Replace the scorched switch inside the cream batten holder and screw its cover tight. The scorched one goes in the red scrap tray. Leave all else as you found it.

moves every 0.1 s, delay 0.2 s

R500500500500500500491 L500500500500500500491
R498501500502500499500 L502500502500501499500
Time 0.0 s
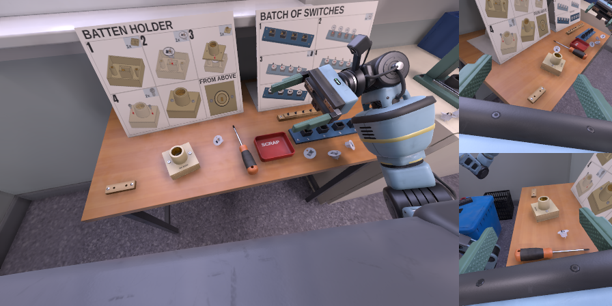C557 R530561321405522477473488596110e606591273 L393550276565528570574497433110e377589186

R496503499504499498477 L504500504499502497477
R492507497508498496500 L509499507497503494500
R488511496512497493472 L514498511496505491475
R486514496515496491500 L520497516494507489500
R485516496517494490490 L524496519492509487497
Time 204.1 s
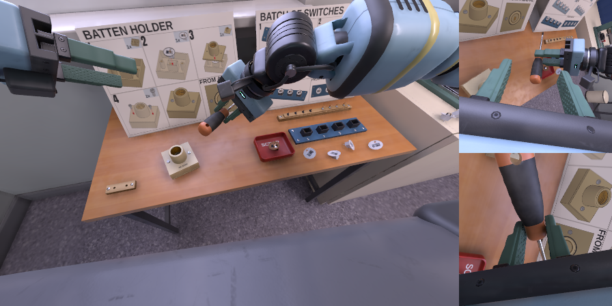C557 R496575329452584523431447549026e598526299 L455539314563556554577445467062e363532240

R519519490501472478500
R519518491499472479500
R519519491498472481500
R518519491496473483500
R514523493496478486500
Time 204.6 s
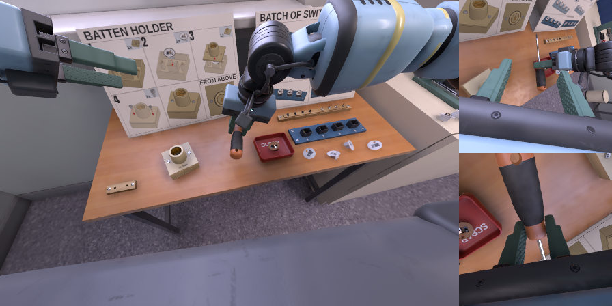C557 R506586323483598508402482503026e591523301 L455539315563556554577445467062e363533240

R509528495497485490500
R505529497498492495500
R502526498e497509502
R501521500e499507501 L500500500
R500514500
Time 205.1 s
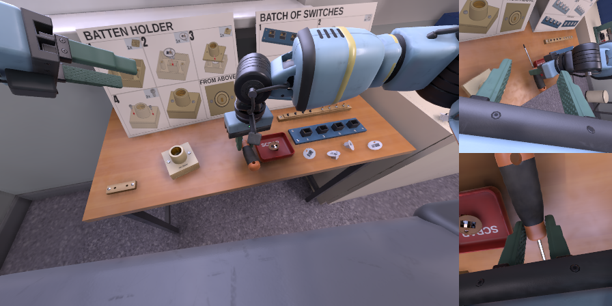C557 R512601320500600500404500474026e584529304 L455539315563556554577445467062e363533240

R500509500
R500504500
R500502500500500500516
hold
hold
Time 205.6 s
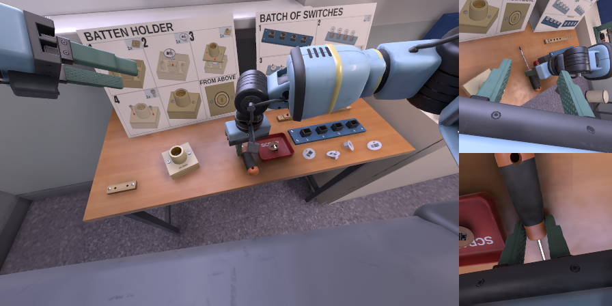C557 R512606321500600500404500474030e584531304 L455540315563556554577445467062e363533240

hold
hold
hold
R500494500
R500485500500500500503
R500474499
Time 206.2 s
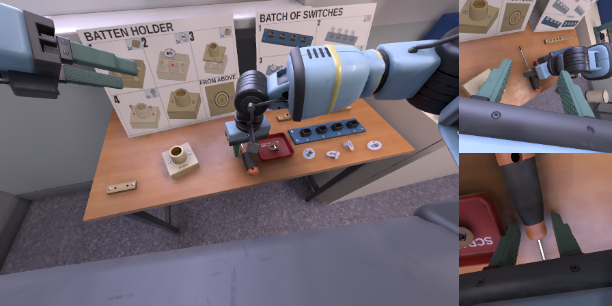C557 R512606321500600500404500474042e584531304 L455540315563556554577445467062e363533240

R500465498500500500517
R501460494
R501459490500500500522
R502460488e504475493
R502463487500500499512
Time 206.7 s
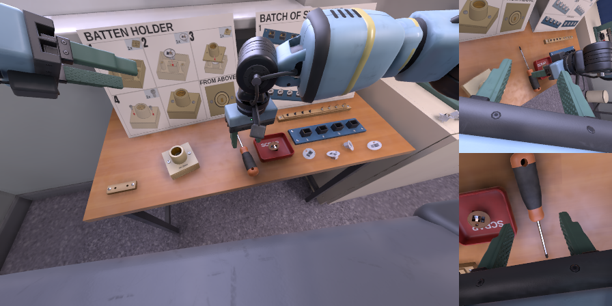C557 R512587318500600500403500474076e587522302 L455540315563556554577445467062e363533240

R502472490
R501482494
R501493497
R500498499
hold
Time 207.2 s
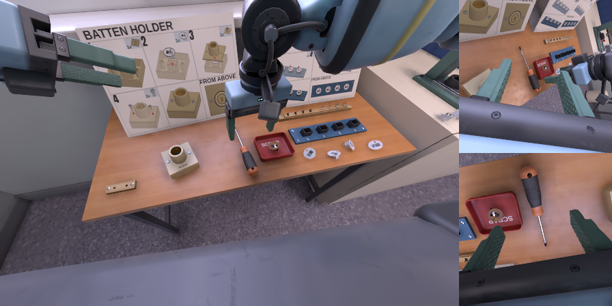C557 R513573313500600500404500474088e588514300 L455539314563556554577445467062e363532240

hold
hold
hold
hold
hold
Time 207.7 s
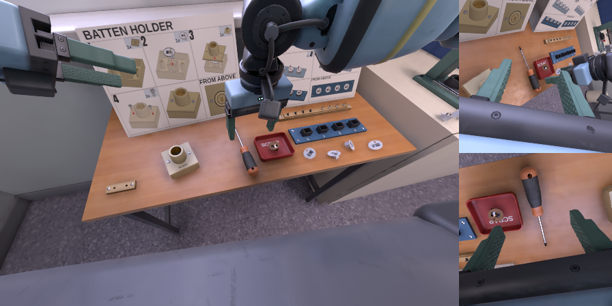C557 R513573313501600500404500474088e588514300 L455539314563556554577445467062e363532240

hold
hold
hold
hold
hold
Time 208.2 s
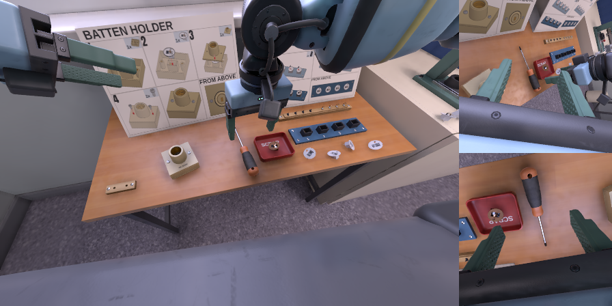C557 R513573313501600500403500474088e588514300 L455539314563556554577445467062e363532240

done
